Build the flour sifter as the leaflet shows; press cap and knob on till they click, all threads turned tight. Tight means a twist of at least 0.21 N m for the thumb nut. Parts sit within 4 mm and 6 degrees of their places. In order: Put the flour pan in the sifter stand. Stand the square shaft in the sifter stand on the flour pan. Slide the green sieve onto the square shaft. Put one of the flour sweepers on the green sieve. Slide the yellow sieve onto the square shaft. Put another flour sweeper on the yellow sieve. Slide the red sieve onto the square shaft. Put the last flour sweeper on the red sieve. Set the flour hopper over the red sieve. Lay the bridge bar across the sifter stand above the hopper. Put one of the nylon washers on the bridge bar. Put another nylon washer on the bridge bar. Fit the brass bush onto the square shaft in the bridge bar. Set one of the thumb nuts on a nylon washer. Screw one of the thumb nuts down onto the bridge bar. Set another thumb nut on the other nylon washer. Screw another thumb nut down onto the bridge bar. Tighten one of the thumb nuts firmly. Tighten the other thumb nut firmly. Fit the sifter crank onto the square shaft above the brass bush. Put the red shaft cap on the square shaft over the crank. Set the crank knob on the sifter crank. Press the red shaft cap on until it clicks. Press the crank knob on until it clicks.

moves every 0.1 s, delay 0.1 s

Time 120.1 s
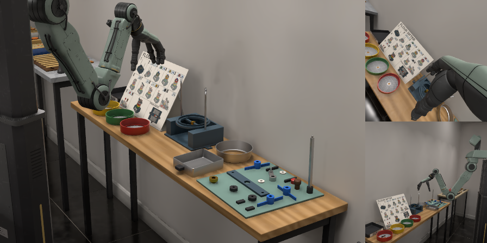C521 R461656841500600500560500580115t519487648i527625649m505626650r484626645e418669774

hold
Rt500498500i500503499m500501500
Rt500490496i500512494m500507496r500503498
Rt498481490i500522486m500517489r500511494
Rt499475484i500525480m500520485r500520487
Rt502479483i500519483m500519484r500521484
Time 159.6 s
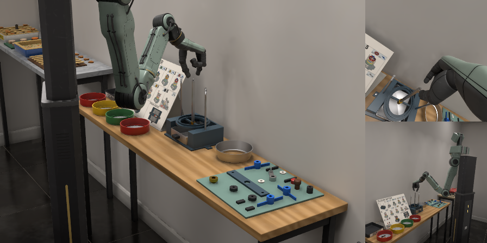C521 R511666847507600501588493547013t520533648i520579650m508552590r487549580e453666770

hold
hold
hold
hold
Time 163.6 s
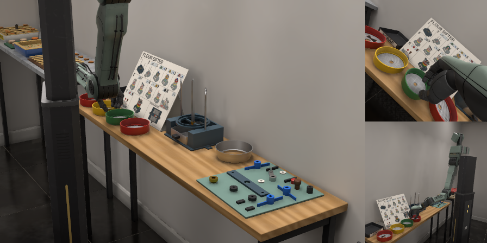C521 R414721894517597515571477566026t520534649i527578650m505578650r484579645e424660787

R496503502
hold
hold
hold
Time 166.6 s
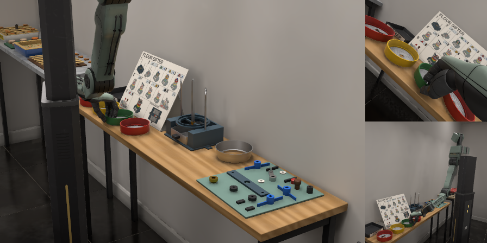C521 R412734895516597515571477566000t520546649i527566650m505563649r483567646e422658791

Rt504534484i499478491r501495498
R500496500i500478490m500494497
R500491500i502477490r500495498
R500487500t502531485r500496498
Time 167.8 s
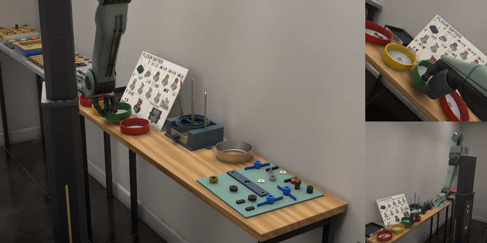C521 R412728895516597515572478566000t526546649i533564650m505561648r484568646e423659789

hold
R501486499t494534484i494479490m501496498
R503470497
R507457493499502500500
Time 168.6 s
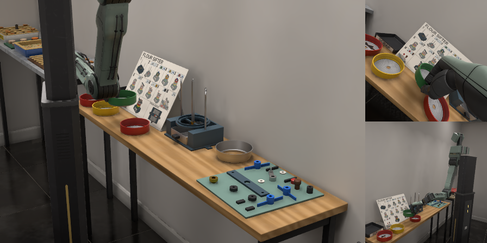C521 R418703889516598514575479562000t520548648i522565650m505562648r484565645e428663781

R534452470498507499500
R539455468497508500500
R543460467497509500500t499531485
R547463468497509500500
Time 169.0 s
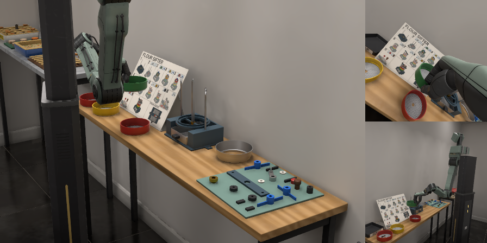C521 R433682876516598509582481554000t520548648i522565650m505562648r484565645e433665776

R550467468497509500500
R553470469498509500500
R555473470498508500500
R557475472498508499500
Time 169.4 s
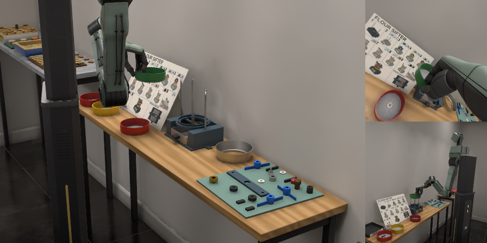C521 R455669861515599505588484544000t519548648i522565650m505562648r484565645e438666773

R559478473498507499500
R559483475498506500500
R558487477498505499500
R551493481499503499500
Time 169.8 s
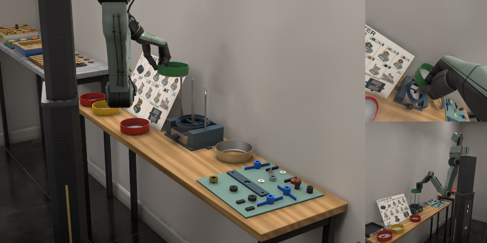C521 R480660850514599501592487536000t519548648i522565650m505562648r484565645e444666772

R541499485i504477490
R526507491
R512513496
R504511499
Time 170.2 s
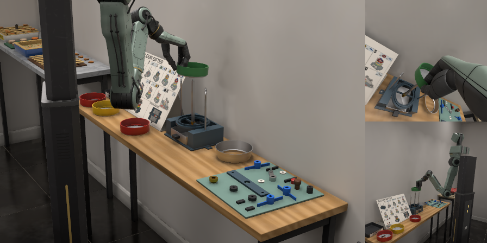C521 R495661844514599500593487535000t520548648i524565650m505562648r484565645e447667767

R501505500
hold
hold
hold
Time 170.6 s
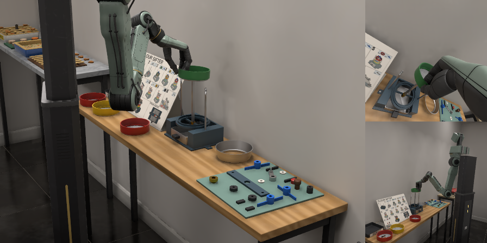C521 R496663844515599500593486535000t520548648i525565650m505562648r484565645e447667766

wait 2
R498501502502500497500
R497503504504500495500t498531486
R496503504504500495500
R496502503504500496500
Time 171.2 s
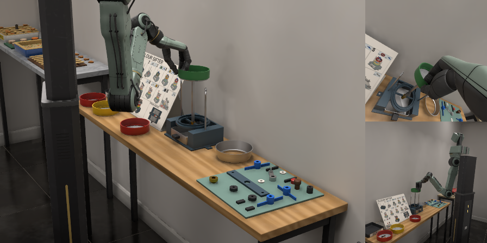C521 R495664845519598504592481534000t520548648i525565650m505562648r484565645e445668762

R498501502503500498500
hold
hold
hold
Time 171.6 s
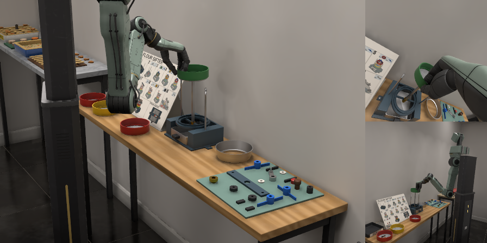C521 R494665846522597507592477533000t520548648i525565650m505562648r484565645e445668761

hold
hold
hold
R501504500
R501508500
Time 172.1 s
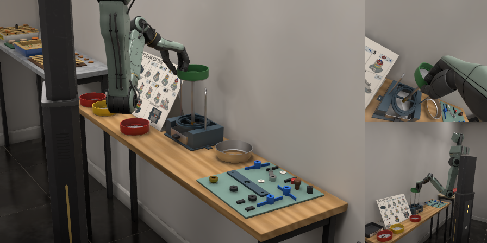C521 R494665846521597507592477533000t520548648i525565650m505562648r484565645e445668760

R500509499
R500508499
R500508500
R500508500
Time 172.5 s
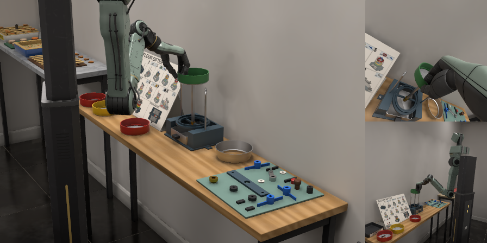C521 R495669846521597507592478533000t520548648i525565650m505562648r484565645e444668758

R500505500t497530486i501476489r500494497
hold
hold
Ri498479491
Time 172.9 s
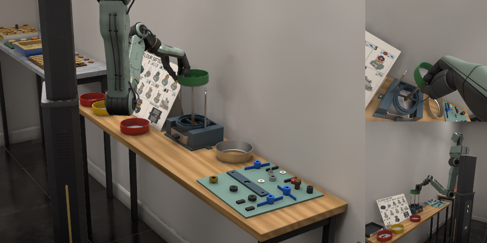C521 R495671846521597507592478533000t520547648i528565651m506562648r483567645e444669757

hold
Ri500477490
Rt500530486i504473487m500495498r501495498
hold
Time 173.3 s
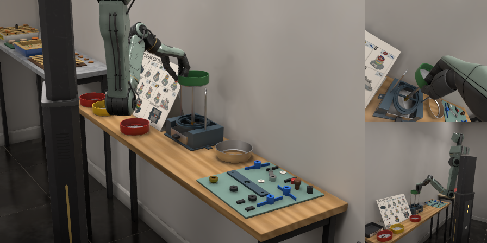C521 R495671846521597507592478533000t518548648i526565651m505563648r483566645e444669757

Ri500477489
hold
Ri499479491
Ri497482492m501496498
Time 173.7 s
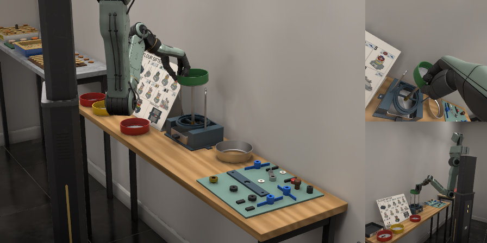C521 R495671846521597507592478533000t519546648i530564650m505562649r484567646e444669757

R500502499
R500511499500500501500
R501522499499500502500t500531486i499479491
R502529499499500502500
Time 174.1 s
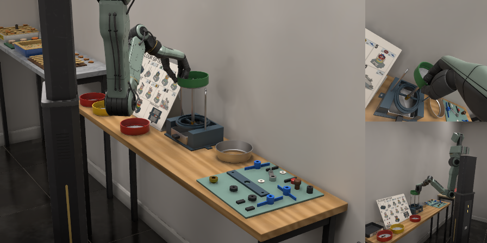C521 R495676846520598506592479533000t518546648i529565651m506562649r483567646e444669754

R501531499i497481492r501492496
R500532499500500501500t501534485i491489495
R499532500
R500532500t504533485i495483492r501493497
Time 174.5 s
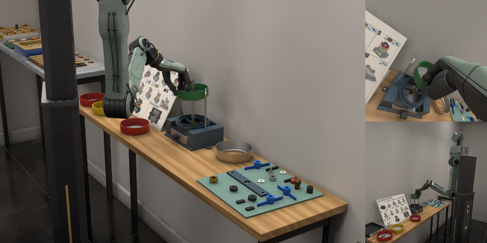C521 R495690845518598505592481533000t516547648i528567651m506563649r484567645e443669749

R500532499t505531486i497476489
R500533499
R500532499
R500527500t505532486i493483493
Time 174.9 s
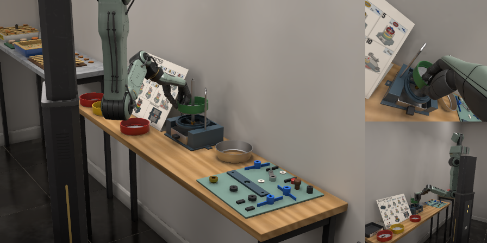C521 R495704845518598505592481533000t518545649i534564650m506562648r484568645e442669745

R499521500t504533485i492485493
R499512500t505533485i494483492
Rt505531486i498478490
hold
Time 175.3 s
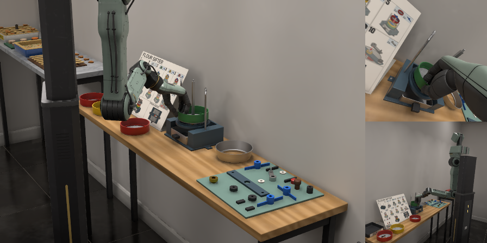C521 R495711845518598505592481533000t518547648i529566651m506563649r484567645e442668743

hold
hold
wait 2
R500502500500500499500t506531486
R500505500
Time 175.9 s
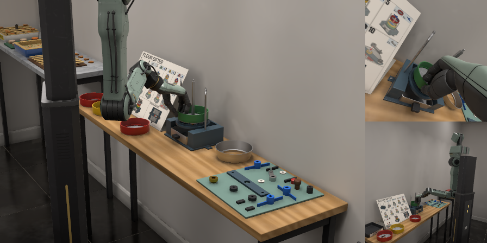C521 R495710845518598505592481533000t519547648i530566651m506563649r484567645e442668743

R500506500
R500505500
R500503500
hold
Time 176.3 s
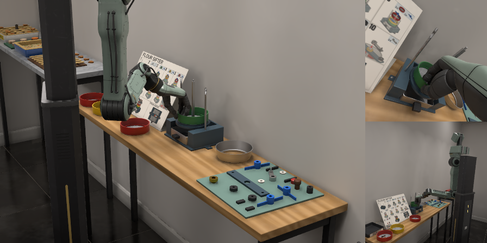C521 R495713845519598505592481533000t519547648i530566651m506563649r484567645e442668743

hold
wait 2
Rt503516495i498489496m500498499r500496498
Rt499500500i500499500m500499500r500499500
Rt500499500i500501500m500501500r500501500
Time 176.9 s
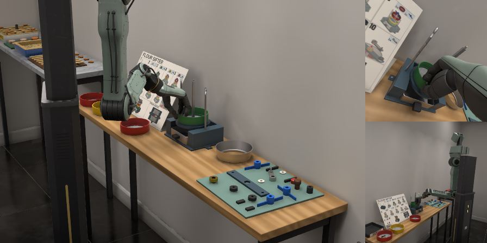C521 R495713845519598505592481533000t519546648i530566651m506563649r484567645e442668743

hold
Rt500500499i500501499m500502499r500502500
Rm500502500
Rt500496499i500505499m500505500r500505500
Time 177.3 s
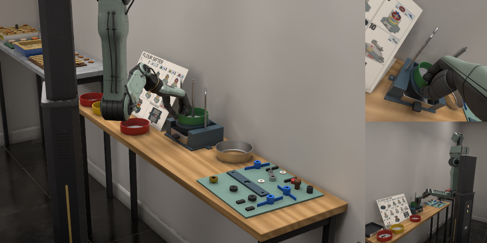C521 R495713845519598505592481533003t519544648i530568651m506564648r484569645e442668743

Rt500492500i500509499m500508501r500507500
Rt501492501i498507500m500508501
Rt501496501i498503500r500502500
R500495500t500500501i498499500
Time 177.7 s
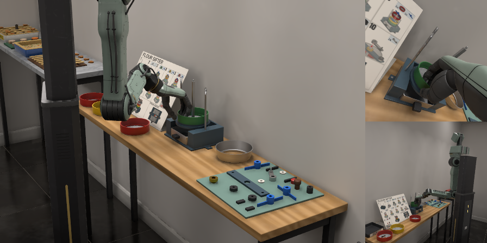C521 R495713845519598505592480533018t519537648i529576650m506573649r484576645e442668743

R500486500m499501500
R500479500t500501500
R500478499
R500479497
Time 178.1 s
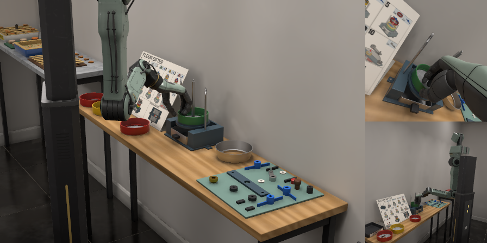C521 R495706845519598506592480533018t519538649i527574650m505574649r484575645e442669744

R500482493
R499489486500500500500
R499499479
R499506477
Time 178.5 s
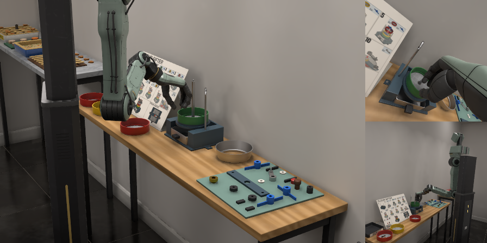C521 R495700841519598506592480533018t519538649i527574650m505574649r484575645e441668739

R498511478
R499510485
R500505493
R500501499
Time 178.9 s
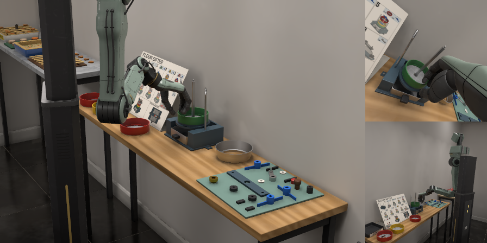C521 R494704833519598506592480533018t519538649i527574650m505574649r484575645e439667732

hold
hold
Rt500499500i500502501m500499500
Rt500488502i499515503m501493495r500494497
Rt500470503i496533503m502479472r501479481
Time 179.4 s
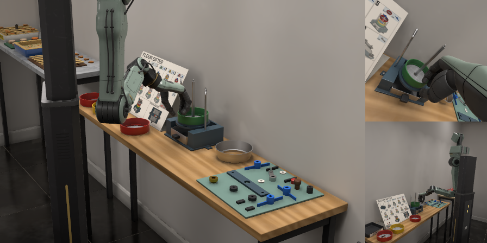C521 R494704832519598506592480533019t519537649i527576650m505574649r484575645e439667732

Rt500458500i494541499m503478451r502473459
Rt500462496i493534495m502489453r503481446
Rm501498474r501495457
Rt500489497m500500491r501500480
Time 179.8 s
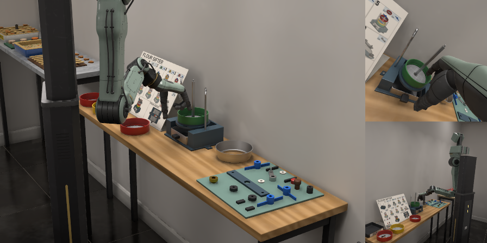C521 R494704833519598506592480533074t519494649i521620650m508552598r486546594e439667732

Rm500500494r500500493
Ri500501500m500501495r500500496
Rr500501497
Rt500503501i500497501
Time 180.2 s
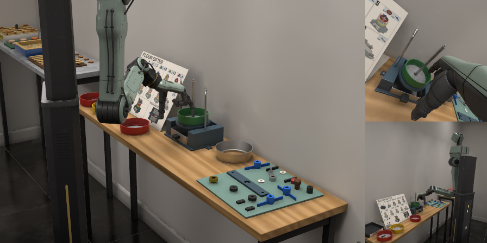C521 R494704833519598506592480533083t519487647i519625648m508552590r487548580e439667732

R501491499t500509502i500490502
R502478497t500512501i500488501
R504469493501501501500t500513500i500489500
R506465488501502501500t500510500i500490500
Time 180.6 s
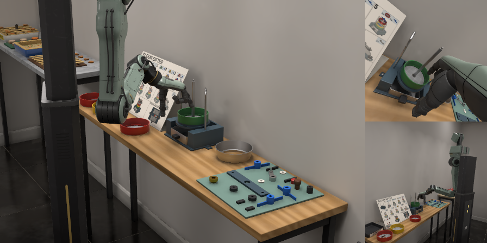C521 R495698832519598506592480533067t519497649i519614650m508552590r487548580e439667732

R509465482501502501500t500510500i500490500
R512468477501503501500t500510500i500490500
R515472475501503501500t500511500i500489500
R520476475501503501500t500511500i500489500
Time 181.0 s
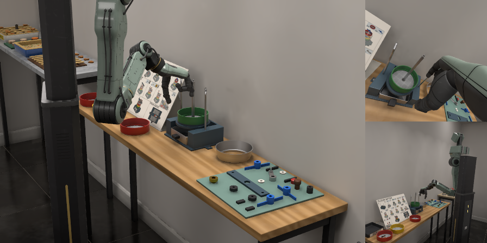C521 R500682822517598508594482529046t519511649i519599650m508552590r487548580e436667731

R526480475501504502500t500510500i500489500
R530484476501504502500t500510500i500490500
R532487477501504501500t500509500i500495500
R532489477502504501500t500502500i500496500
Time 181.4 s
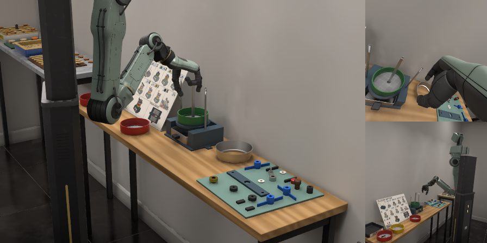C521 R510675812514599509596484524029t519522649i520588650m508552589r487548580e432667735

R532492475502504501500t500503500i500498500
R531494473502505501500t500503499i500495499r500500499
R530496472502505501500t501515497i502484497m500500497r500500497
R530498471502505501500t500501500i499500500m500501500r499500500
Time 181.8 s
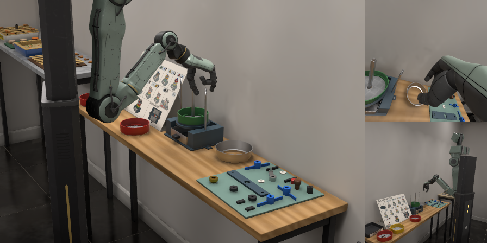C521 R524671801512599512597486518022t519527648i520584649m508552589r487548579e431668742

R530499470502505501500i499505501m500500501r500500501
R529501470502505502500
R529502470502505502500m500500501
R529503471502506501500
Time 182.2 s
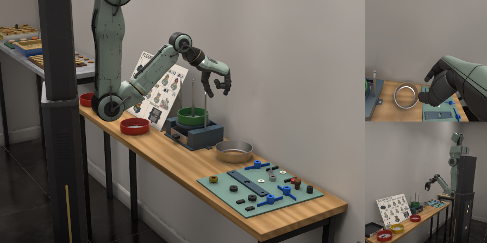C521 R537671788510598515599488510022t519528649i520585650m508552590r487548580e436668748

R529504471502506501500
R529505471502505501500
R530505471502505501500
R529506471502506501500
